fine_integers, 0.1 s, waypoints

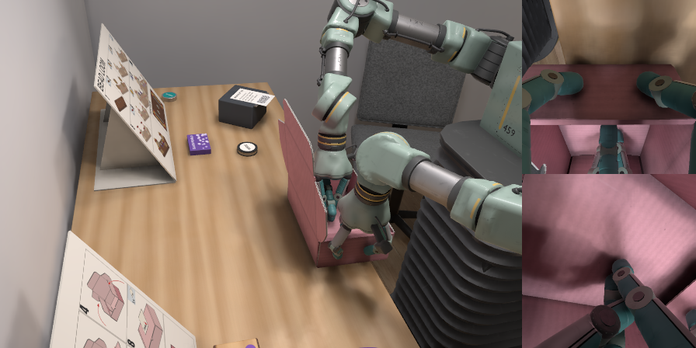R 493 -60 21, 3 25 -97, 3 97 25, 25, tips 0 34 130, 6 9 154, -11 12 155. L 495 75 49, 0 -20 -98, 88 47 -10, 54, tips 0 36 145, 30 -17 145, -31 -18 145. Base. Camera 850 680 675, -21 -79 -57, -97 23 4
49280,-5957,2142,473,30897,3939,2473,0,3382,12976,568,927,15385,-1098,1218,15542,49545,7505,4852,15507,26028,-2656,5444,0,3586,14545,2986,-1675,14498,-3068,-1798,14509,0,0,0

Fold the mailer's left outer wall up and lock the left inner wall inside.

48813,-5900,615,515,31323,3722,2729,0,3327,13038,1668,1427,15485,-898,1218,15442,49679,7711,4015,15735,26408,-1683,4755,0,3086,14545,2586,-1475,14498,-2568,-1498,14509,29,-35,-9
